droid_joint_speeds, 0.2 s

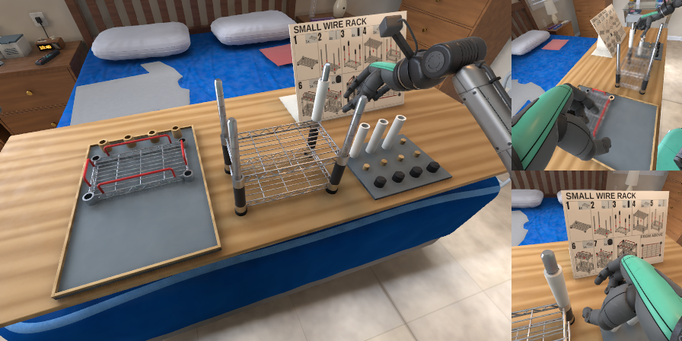R joints 58 32 -31 85 48 -66 46, 675 -157 374, 13 52 -85, 98 -18 4, 26, tips 15 18 124, 15 76 125, 6 44 74, -10 40 66, -21 39 60. L joints 14 69 35 94 108 -104 -5, 383 434 499, -20 -43 -88, -91 42 0, 27, tips 15 -17 124, 15 -76 125, 7 -44 74, -10 -40 66, -21 -40 59. Torso joints 231. Base. Head 6 39. Camera 145 8 681, 68 8 -73, 10 -100 -1

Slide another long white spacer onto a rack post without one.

[-0.02, 0.25, 0.27, -0.32, 0.39, 0.09, -0.50, 0.73, 0.000, 0.000, 0.000, 0.000, 0.000, 0.000, 0.000, 0.000, 0.000, 0.000, 0.000, 0.000, 0.000, 0.000, 0.000, 0.00, 0.00, 0.00, 0.00, 0.00, 0.00, 0.00, 0.71, 0.000, 0.000, 0.000, 0.000, 0.000, 0.000, 0.000, 0.000, 0.000, 0.000, 0.000, 0.000, 0.000, 0.000, 0.000, 0.000, 0.000, 0.000, 0.00, 0.00, 0.00]
